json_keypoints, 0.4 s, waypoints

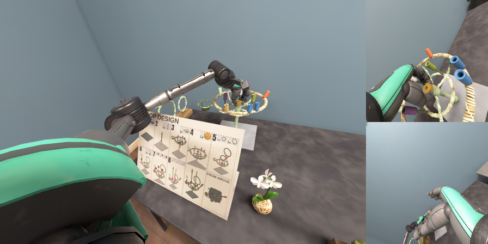R 470 -222 535, 12 99 4, 99 -12 -5, 96, tips 15 -12 123, 21 106 124, 4 106 125, -13 107 122, -28 104 102. L 682 331 206, 17 10 -98, -96 25 -14, 20, tips 15 -29 124, 24 -62 126, 7 -66 125, -10 -42 56, -22 -42 51. Base. Head 48 28. Camera 151 69 521, 48 66 -57, 73 -67 -15
{"right": {"points": [455.9, -341.4, 530.4, 412.8, -215.5, 538.2, 527.9, -229.2, 532.4], "thumb": [15.0, -12.0, 123.1], "index": [21.1, 105.6, 124.2], "middle": [4.0, 106.3, 125.3], "ring": [-12.5, 106.7, 121.6], "little": [-28.1, 104.4, 102.2]}, "left": {"points": [660.8, 318.2, 323.2, 662.5, 335.7, 202.8, 701.1, 325.6, 208.6], "thumb": [15.5, -28.9, 123.9], "index": [24.1, -62.3, 125.7], "middle": [6.6, -66.0, 125.1], "ring": [-10.4, -42.5, 56.0], "little": [-21.9, -41.9, 51.0]}, "base": [0.0, 0.0, 0.000], "head": [0.843, 0.481]}

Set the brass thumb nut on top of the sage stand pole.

{"right": {"points": [456.2, -341.7, 530.2, 413.6, -215.7, 538.0, 528.5, -229.8, 531.9]}, "left": {"points": [656.4, 332.8, 321.7, 673.5, 340.1, 202.5, 690.9, 322.9, 206.6], "thumb": [14.6, -39.7, 120.8], "index": [23.1, -57.4, 123.7], "middle": [6.4, -56.4, 121.0], "ring": [-10.5, -42.2, 56.2], "little": [-21.5, -41.9, 50.9]}, "base": [0.0, 0.0, 0.001], "head": [0.842, 0.480]}
